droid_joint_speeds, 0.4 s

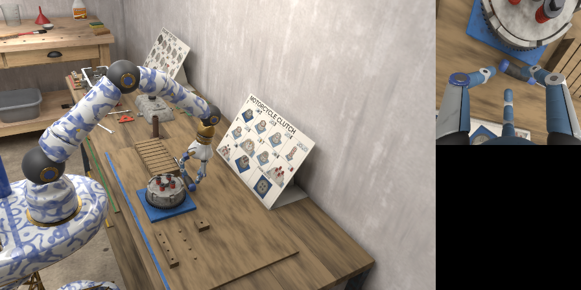R joints -2 43 -13 85 10 64 -93, 540 -51 81, -20 3 -98, 18 98 0, 50, tips 0 -33 147, 28 16 146, -28 16 147. Torso joints 534. Base. Camera -36 -923 919, 51 66 -56, 82 -57 7

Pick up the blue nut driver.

[0.00, 0.03, 0.01, 0.02, 0.01, -0.05, 0.00, 0.65, 0.000, 0.000, 0.000, 0.000, 0.000, 0.000, 0.000, 0.000, 0.000, 0.000, 0.000, 0.000, 0.000]
